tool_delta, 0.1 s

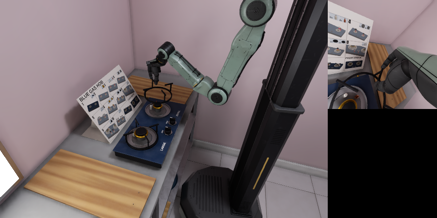R -55 641 1139, -1 100 2, -43 -2 90, 30, tips 19 23 149, 21 91 150, 8 54 76, -13 52 67. Base. Camera 865, 1 61 80, 100 -1 0

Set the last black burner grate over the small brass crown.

R519467499502499498485t504533491i504467491m500499501r500500500 B500500500
